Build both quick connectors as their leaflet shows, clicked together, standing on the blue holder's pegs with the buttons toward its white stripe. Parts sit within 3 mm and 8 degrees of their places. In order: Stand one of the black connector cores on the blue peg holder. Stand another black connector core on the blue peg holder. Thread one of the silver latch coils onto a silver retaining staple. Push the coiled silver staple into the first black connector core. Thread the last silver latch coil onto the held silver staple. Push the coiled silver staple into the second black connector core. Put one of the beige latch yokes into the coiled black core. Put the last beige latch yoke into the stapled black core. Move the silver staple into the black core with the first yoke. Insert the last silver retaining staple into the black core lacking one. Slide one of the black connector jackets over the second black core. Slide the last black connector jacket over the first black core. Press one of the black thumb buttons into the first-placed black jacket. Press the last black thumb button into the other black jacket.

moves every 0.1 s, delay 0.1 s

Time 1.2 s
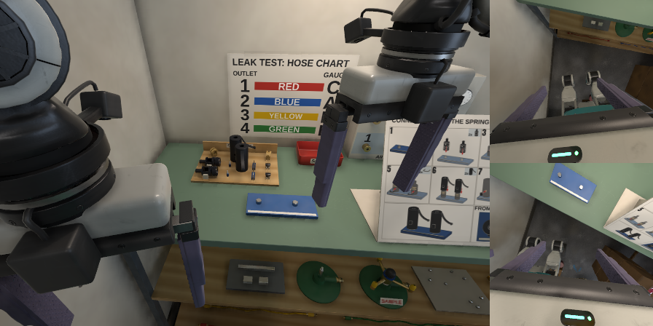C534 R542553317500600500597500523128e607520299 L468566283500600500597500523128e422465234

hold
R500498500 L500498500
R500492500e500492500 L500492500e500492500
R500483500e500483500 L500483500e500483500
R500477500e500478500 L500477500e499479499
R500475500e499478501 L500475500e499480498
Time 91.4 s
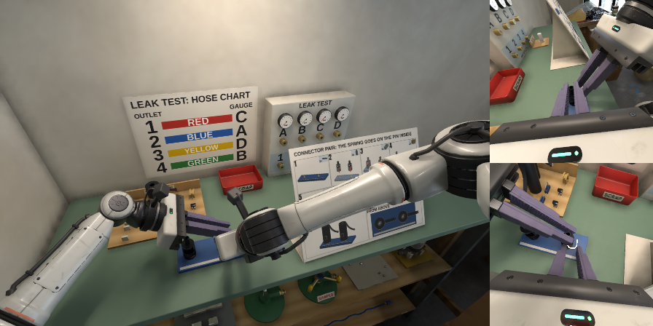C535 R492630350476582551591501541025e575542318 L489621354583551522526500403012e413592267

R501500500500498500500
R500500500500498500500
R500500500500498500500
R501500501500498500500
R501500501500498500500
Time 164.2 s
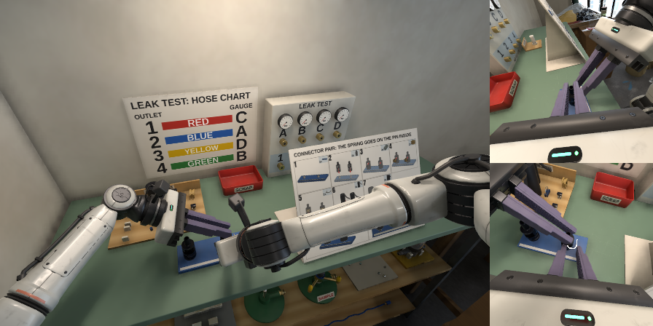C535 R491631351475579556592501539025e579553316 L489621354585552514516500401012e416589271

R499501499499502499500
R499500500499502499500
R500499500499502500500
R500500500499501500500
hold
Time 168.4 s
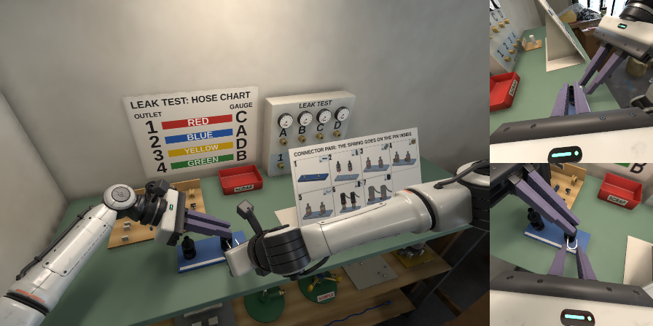C535 R494630345470578555588501547025e584555315 L489621354585552514516500401012e416588271

R500500495500507500500
R501500497500504500500
hold
hold
hold
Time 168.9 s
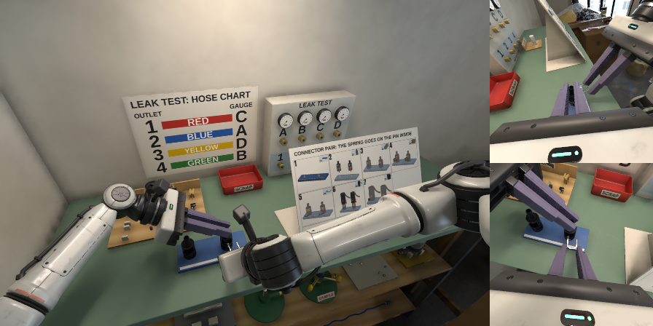C535 R494630343475578557592501539025e582555315 L489621354585552514516500401012e416588271

hold
R498500506
R497500511500501500500
R497500511
R497500509
R498500507
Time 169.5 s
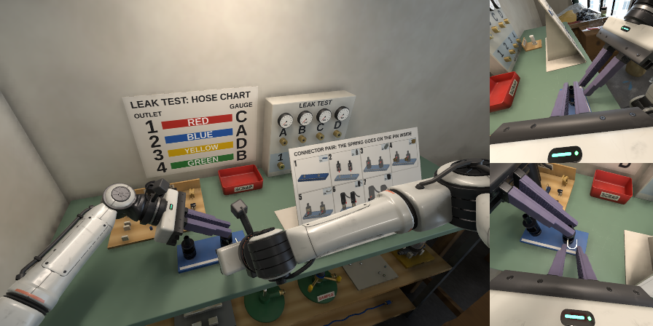C535 R493630347476578557592501538025e581555316 L489621354585552514516500401012e416588271

R498500504
R499500503
R499500503
R499500503
R499500503
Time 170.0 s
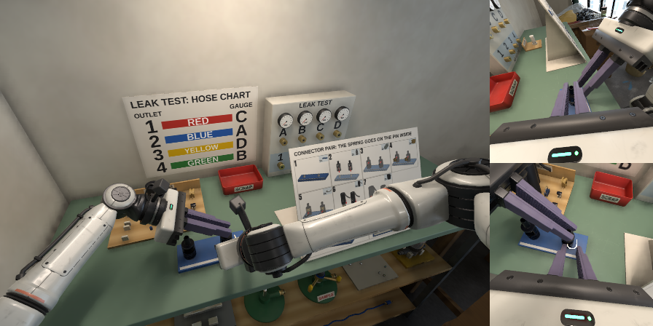C535 R492630350476578557592501538025e580555316 L489621354585552514516500401012e416588271

hold
hold
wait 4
R500500501501501500500
R500500501500500500500
R500500501499498499500
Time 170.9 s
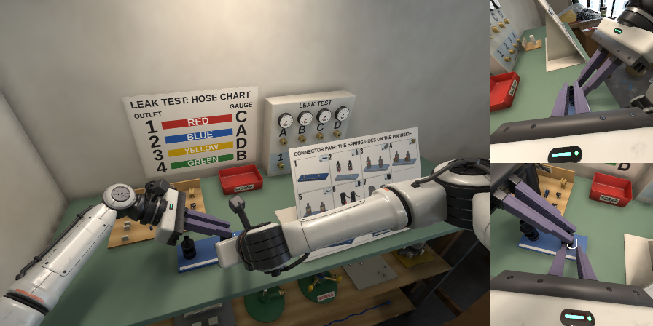C535 R492630350476578558593501538025e579555316 L489621354585552514516500401012e416588271

R501499501499497499500
R501499501498497499500
R500499501498497499500
R500500501499497500500
hold
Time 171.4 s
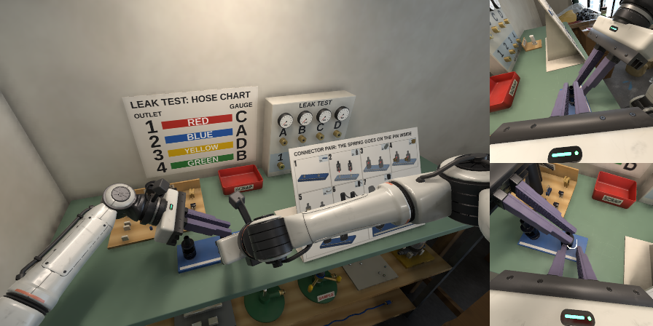C535 R492630351474580554590501543025e581553316 L489621354585552514516500401012e416588271

hold
hold
hold
hold
hold
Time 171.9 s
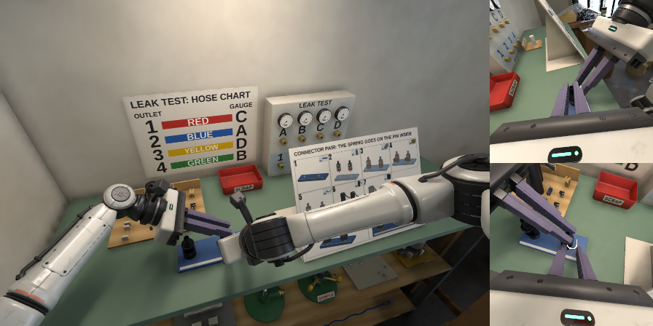C535 R492630351473580554590501543025e581553316 L489621354585552514516500401012e416588271

R500500501499499500500
R500500501499497500500
R501500501500496500500
R501500500501496500500
R500500500500496500500
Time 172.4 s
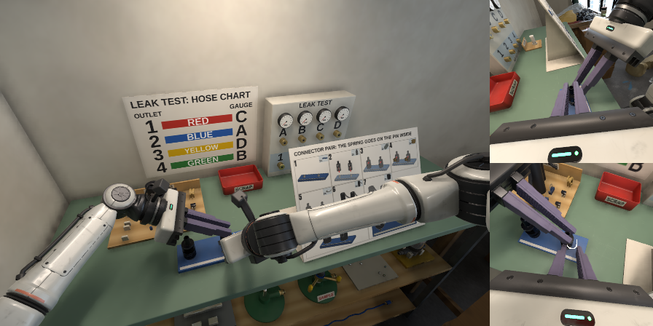C535 R492630351471580553588501547025e583552316 L489621354585552514516500401012e416588271

R500500501500497500500
hold
hold
hold
hold
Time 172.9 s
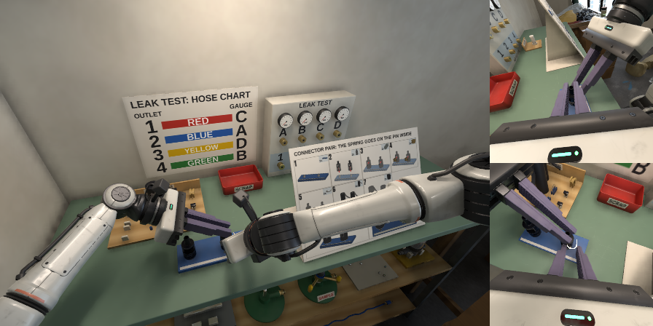C535 R492630351469580552586501550025e584552315 L489621354585552514516500401012e416588271

R500500499500502500500
R499500499500505500500
R499500498500507500500
R499500499500507499500
R499500498500506499500
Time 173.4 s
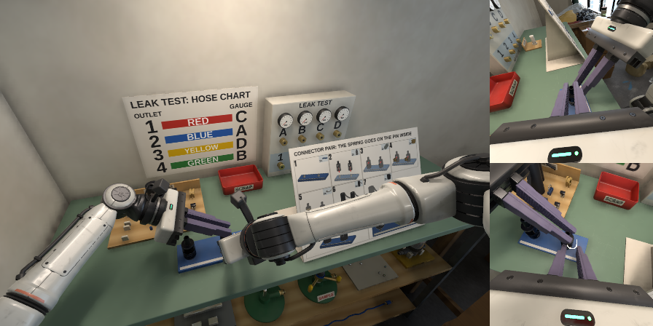C535 R492630351474580554591501542025e581553316 L489621354585552514516500401012e416588271

R499500498500506500500
R499500498500506500500
R499500499500506500500
hold
hold
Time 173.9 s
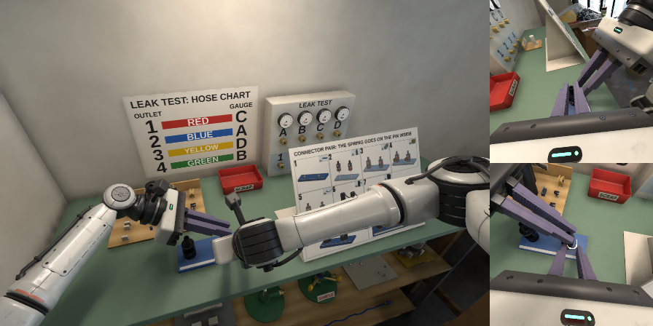C535 R491630350480580556594500533025e577554317 L489621354585551514516500401012e416588271

hold
hold
R500500501
hold
R500500501
R500500501
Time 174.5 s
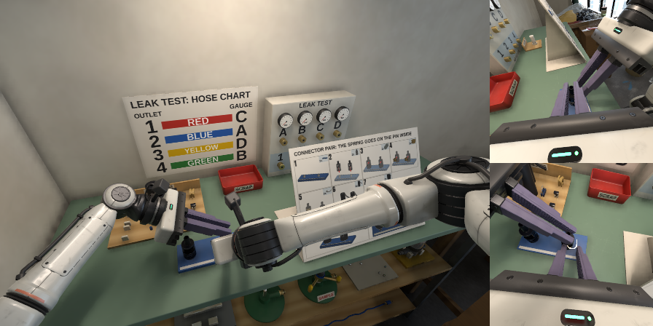C535 R491630350480580556594500533025e577554317 L489621354585552514516500401012e416588271

hold
hold
hold
hold
hold
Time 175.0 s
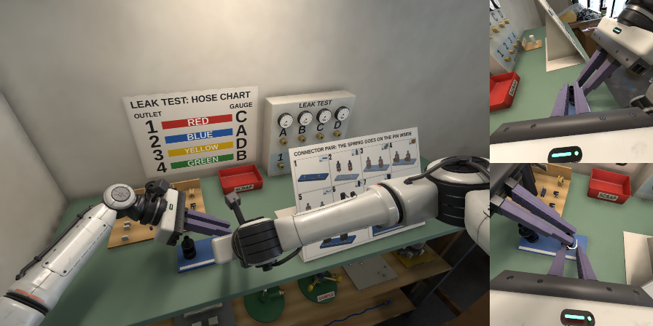C535 R491630350480580556594500533025e577554317 L489621354585552514516500401012e416588271

R501500501500497500500
R501500501500494500500
R501500501500492500500
R501500501500492500500
R501500500499493500500
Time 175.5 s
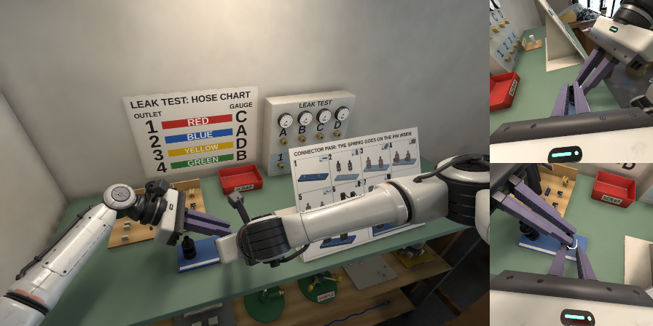C535 R492630351474580554590500543025e581553316 L489621354585552514516500401012e416588271

R501500500500493500500
R501500501500493500500
R501500501500493500500
R501500501500493500500
R501500500500492501500
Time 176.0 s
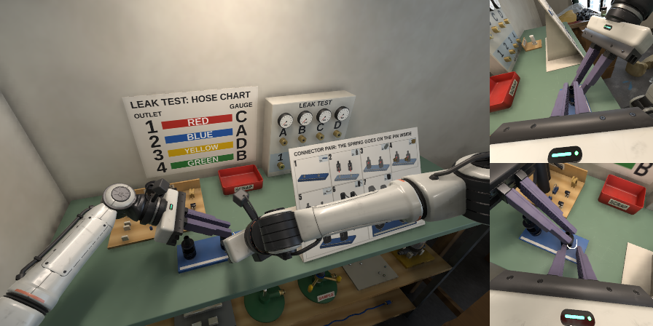C535 R492630351468580550584500554025e585551315 L489621354585552514516500401012e416588271

R502500501500492500500
R501500501500491500500
R500500502500491500500
R501500502500491500500
R501500502500491500500
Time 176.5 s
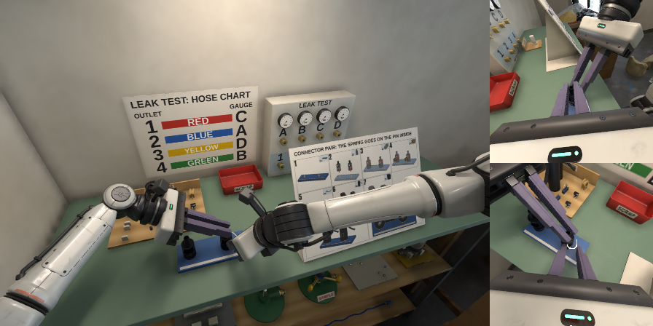C535 R493630352459580544573500568025e590548313 L489621354585552514516500401012e416588271

R501500502500491500500
R501500502500492500500
R501500502500493500500
hold
hold
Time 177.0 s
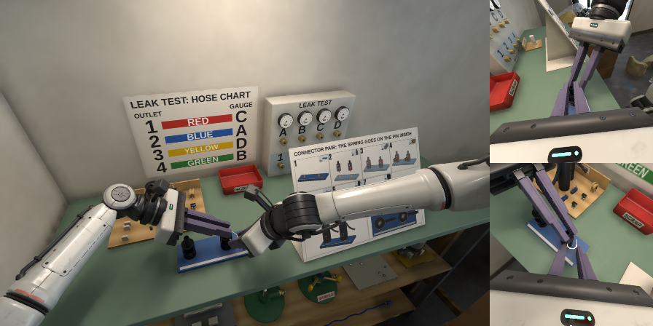C535 R493630353453580538564500577025e592546313 L489621354585552514516500401012e416588271

hold
R500500500500499500500
hold
hold
hold
R499501499499504500500
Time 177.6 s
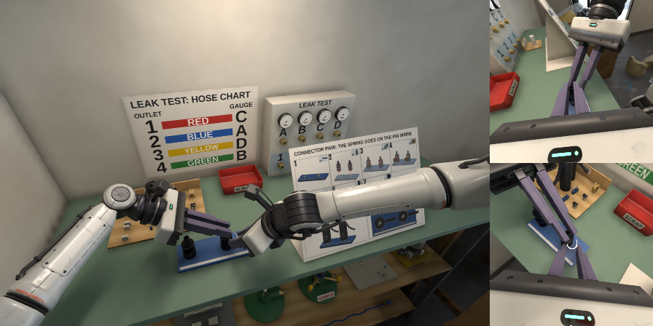C535 R493630353453580538563500578025e592545313 L489621354585552514516500401012e416588271

R499500498500508500500
R498499498500510500500
R498499499500511500500
R499500498500511500500
R498500498501511500500
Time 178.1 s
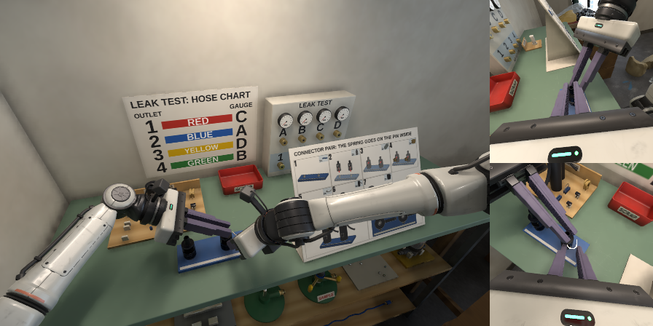C535 R493630352460580544575501566025e590548313 L489621354585552514516500401012e416588271

R498501498500511500500
R499500498500511500500
R499500497500511500500e487503504
R499500497500511500500
R499500498500511500500
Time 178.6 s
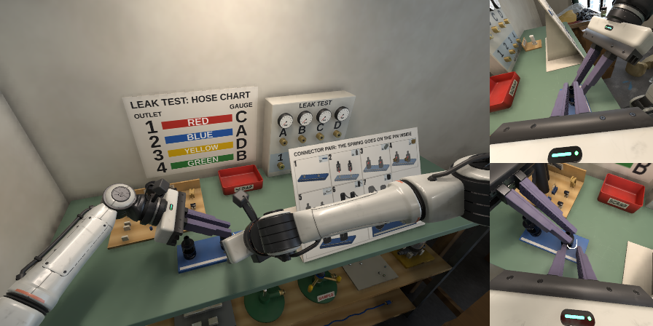C535 R492630351471580552588501547025e583552316 L489621354585552514516500401012e416588271

R499500498500510500500
R499500498500509499500
R499500498500508499500
hold
hold
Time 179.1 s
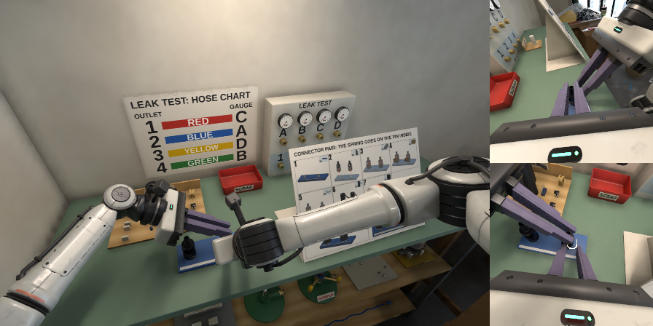C535 R491630350480580556594500533025e577554317 L489621354585551514516500401012e416588271

hold
R500500501
hold
R500500501
R500500502
hold
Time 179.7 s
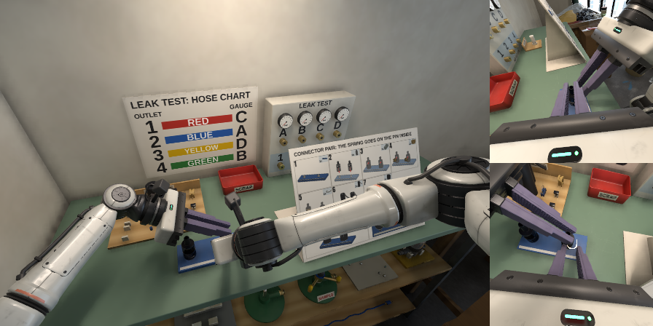C535 R491630350480580556594500533025e577554317 L489621354585552514516500401012e416588271

hold
hold
hold
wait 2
R499500501
R499500501501500501500
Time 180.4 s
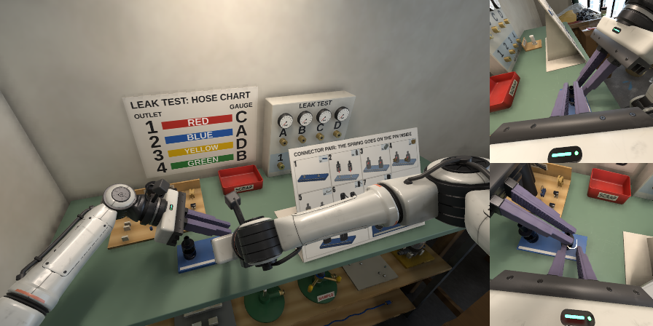C535 R491630351480580556594500533025e577554317 L489621354585552514516500401012e416588271

R500500501501498501500
R501500501501496500500
R500500501500495500500
R500500501500494500500
R501500501500494500500
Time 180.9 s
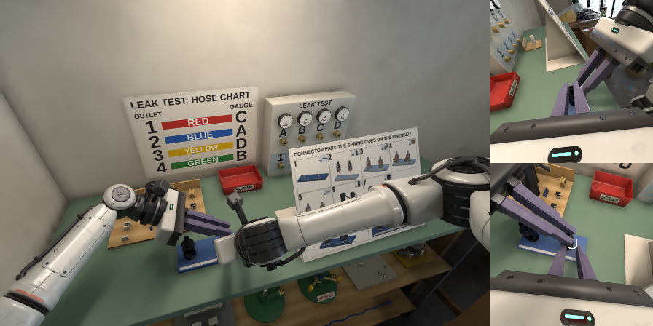C535 R491630351476580556592501539025e580554316 L489621354585552514516500401012e416588271

R501500501500494500500
hold
hold
hold
hold
hold
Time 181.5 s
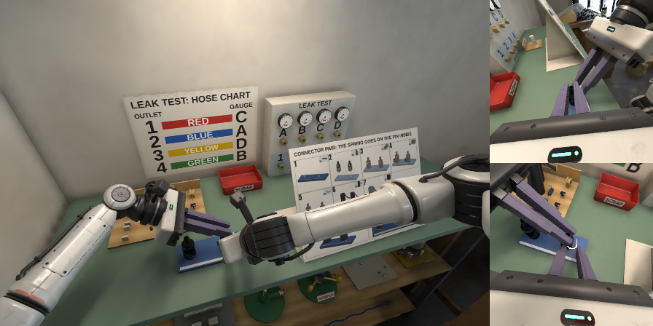C535 R492630351472580554589500545025e582553316 L489621354585552514516500401012e416588271

R500500500500498500500
R500500500500496500500
R501500501500495500500
R500500501500495500500
R500500501500495501500
R500500501500495500500
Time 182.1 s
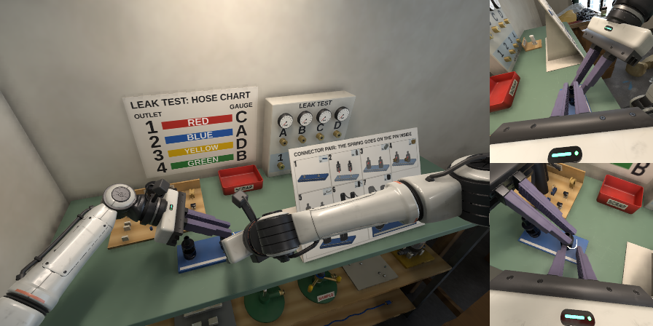C535 R492630352468579552586500552025e585552315 L489621354585552514516500401012e416588271

R500500500500497500500
hold
hold
hold
hold
R499500499500503500500
